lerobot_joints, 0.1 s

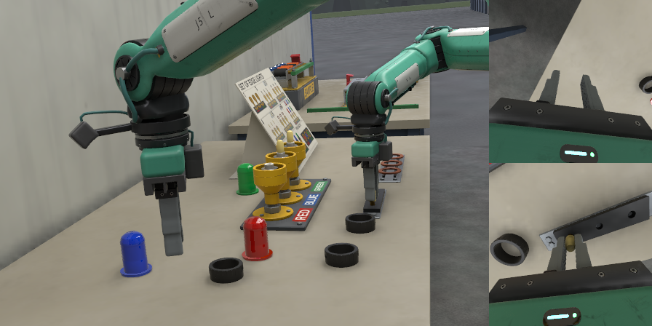R joints 88 61 -102 130 -100 80 -98, 426 -256 41, -1 0 -100, -20 -98 0, 14. L joints -43 134 29 94 121 -68 45, 603 405 181, 0 1 -100, 36 -93 -1, 34. Torso joints 588. Base. Camera 297 1076 442, 29 -93 -23, -96 -28 -8
{"right_j1.pos": 87.8, "right_j2.pos": 61.3, "right_j3.pos": -101.7, "right_j4.pos": 130.2, "right_j5.pos": -99.5, "right_j6.pos": 80.2, "right_j7.pos": -98.4, "right_grip.pos": 13, "left_j1.pos": -43.1, "left_j2.pos": 133.9, "left_j3.pos": 28.6, "left_j4.pos": 94.0, "left_j5.pos": 121.0, "left_j6.pos": -67.6, "left_j7.pos": 45.5, "left_grip.pos": 31, "t1.pos": 587.9, "forward.pos": 0.0, "left.pos": 0.0, "turn_left.pos": 0.0}

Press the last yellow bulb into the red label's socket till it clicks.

{"right_j1.pos": 91.3, "right_j2.pos": 60.6, "right_j3.pos": -99.3, "right_j4.pos": 129.4, "right_j5.pos": -94.6, "right_j6.pos": 83.1, "right_j7.pos": -99.2, "right_grip.pos": 7, "left_j1.pos": -43.2, "left_j2.pos": 133.9, "left_j3.pos": 28.6, "left_j4.pos": 94.0, "left_j5.pos": 121.0, "left_j6.pos": -67.5, "left_j7.pos": 45.5, "left_grip.pos": 31, "t1.pos": 588.6, "forward.pos": 0.0, "left.pos": 0.0, "turn_left.pos": 0.0}
